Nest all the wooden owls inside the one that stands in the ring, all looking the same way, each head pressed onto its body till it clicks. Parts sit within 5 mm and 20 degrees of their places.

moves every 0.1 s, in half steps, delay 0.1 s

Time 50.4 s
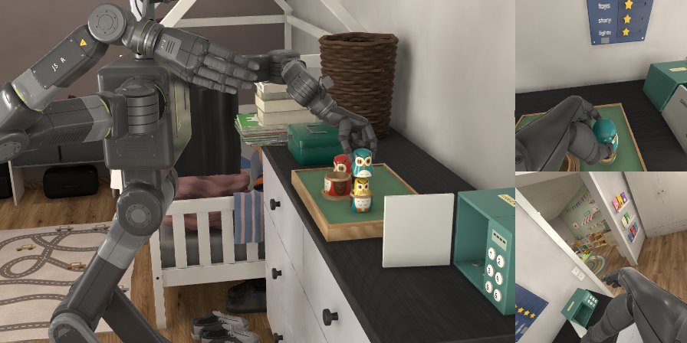C518 R493547546582538543543509410096t515488623i521606624m504606625r487607622l472604602e381577552 L564625656518584450406500467025t515482624i515427625m506455563r490458556l478458551e520584750

L503500503
hold
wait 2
L501504502501506502500t502458484i507542482r499499500
L500510500501510502500
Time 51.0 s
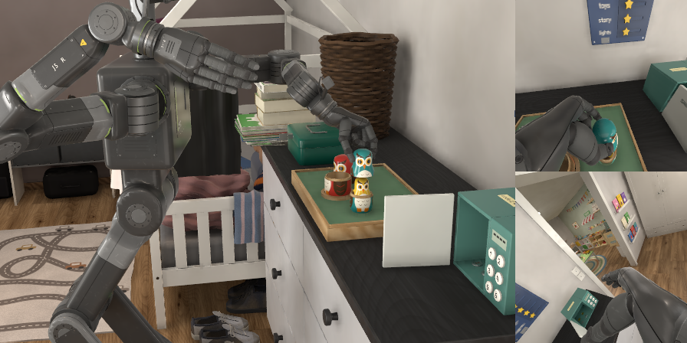C518 R493547546582538543543509410096t515488623i521606624m504606625r487607622l472604602e381577552 L565625656518585450406500467025t515482624i515427625m506455563r490458556l478458551e520584750

L501518502e498504507
L501524502e500510500
L501532502e500514500
L501536502t507458484i506543481
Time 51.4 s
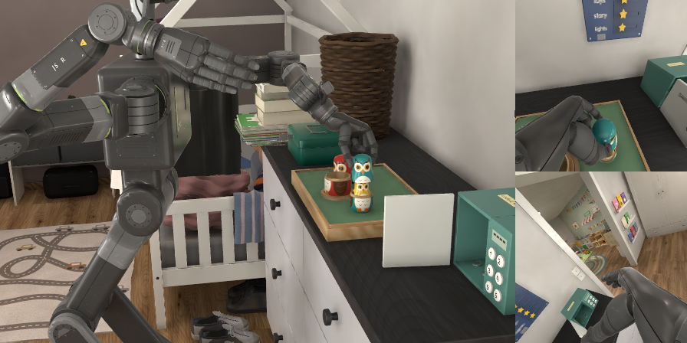C518 R493547546582538543543509410096t515488623i521606624m504606625r487607622l472604602e381577552 L564629655515585449404499471025t512481624i516427625m506455563r489457556l478458551e520585751

L501534502
L501528502
L501522502
L501514502
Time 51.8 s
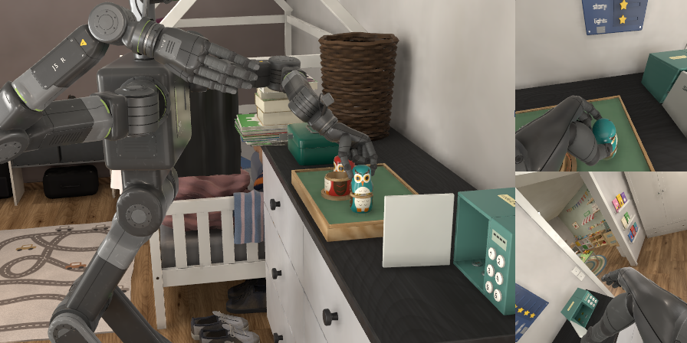C518 R493547546582538543543509410096t515488623i521606624m504606625r487607622l472604602e381577552 L564636655515585449404499471025t513481624i515427625m506455563r489457556l478458551e520589751

L501510502
L501510502
L501514504
L501518504
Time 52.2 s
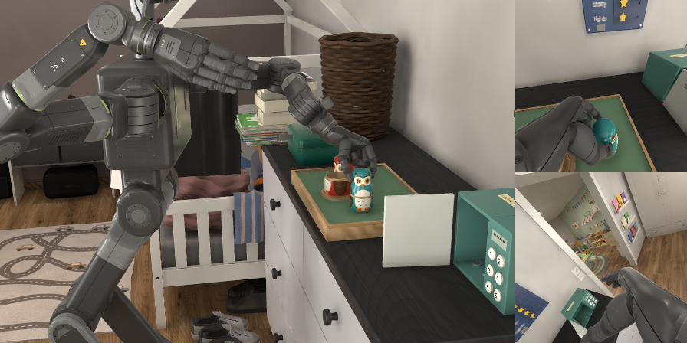C518 R493547546582538543543509410096t515488623i521606624m504606625r487607622l472604602e381577552 L564638655515585449404500471025t515481624i515427625m506455563r489457556l478458551e519591751

L501524504
L501528502
L501530502
L503530501e501510496
